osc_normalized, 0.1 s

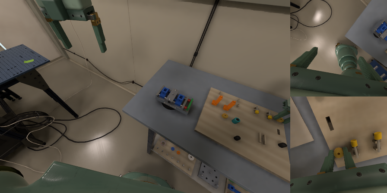R 523 -608 33, 0 0 -100, 47 88 1, 24. L 444 259 358, 0 0 -100, 0 -100 0, 110. Base. Camera 162 14 513, 61 12 -78, 19 -98 0

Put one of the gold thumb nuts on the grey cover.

[0.001, 0.000, 0.016, 0.000, 0.000, 0.000, 1.00, 0.000, 0.000, 0.000, 0.000, 0.000, 0.000, -1.00, 0.000, 0.000, 0.000]
